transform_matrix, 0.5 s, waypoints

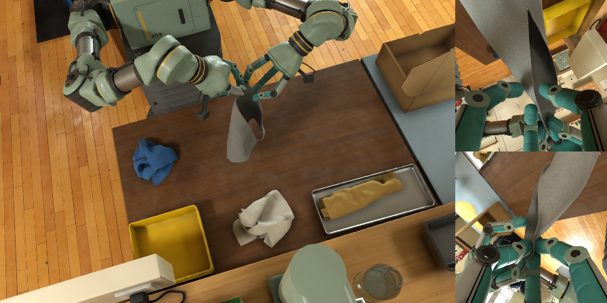R 483 134 1171, -8 61 -79, -90 -38 -20, 0, tips 0 -6 145, 8 7 146, -5 6 145. L 478 169 1131, 17 -78 -60, 98 21 0, 24, tips 0 20 147, 17 -9 147, -18 -10 147. Base. Camera 1003 17 1953, -42 5 -91, 27 96 -7
right matrix: 0.427 -0.901 -0.080 0.483 -0.697 -0.384 0.605 0.134 -0.576 -0.202 -0.792 1.171; gripper: 0.000; thumb: 0.000 -0.006 0.145; index: 0.008 0.007 0.146; middle: -0.005 0.006 0.145
left matrix: -0.131 0.977 0.168 0.478 0.584 0.213 -0.783 0.169 -0.801 -0.004 -0.599 1.131; gripper: 0.024; thumb: 0.000 0.020 0.147; index: 0.017 -0.009 0.147; middle: -0.018 -0.010 0.147
base: 0.000 0.000 0.000

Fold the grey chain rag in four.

right matrix: 0.427 -0.901 -0.080 0.483 -0.697 -0.385 0.605 0.134 -0.576 -0.203 -0.792 1.171; thumb: 0.000 0.004 0.139; index: 0.003 0.001 0.142; middle: -0.002 0.001 0.143
left matrix: -0.132 0.977 0.168 0.480 0.584 0.214 -0.783 0.161 -0.801 -0.005 -0.599 1.125; gripper: 0.023; thumb: 0.000 0.020 0.146; index: 0.018 -0.010 0.147; middle: -0.017 -0.010 0.147
